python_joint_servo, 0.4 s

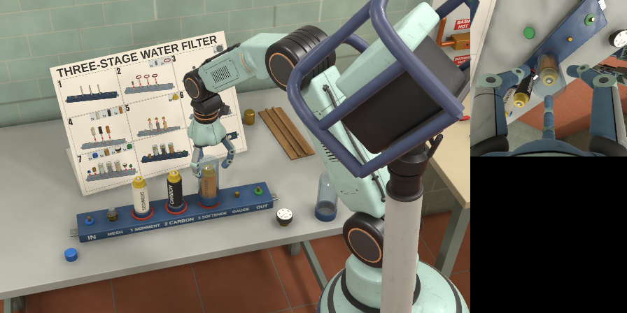R joints 28 26 99 4 50 -170, 434 -240 164, -1 0 -100, -75 66 1, 67, tips 0 -42 147, 35 21 146, -36 21 147. Torso joints 290. Base. Camera -3 930 1266, 22 -72 -65, -95 -30 1
arm.servo_j([0.497, 0.453, 1.726, 0.068, 0.868, -2.959])
arm.gripper.move(0.067)
arm.move_thumb(0.000, -0.042, 0.147)
arm.move_index(0.035, 0.021, 0.146)
arm.move_middle(-0.036, 0.021, 0.147)
torso.move(0.290)
base.move(0.000, 0.000, 0.000)

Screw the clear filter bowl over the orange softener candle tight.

arm.servo_j([0.495, 0.452, 1.728, 0.064, 0.866, -2.966])
arm.gripper.move(0.058)
arm.move_thumb(0.000, -0.037, 0.147)
arm.move_index(0.031, 0.018, 0.146)
arm.move_middle(-0.032, 0.019, 0.147)
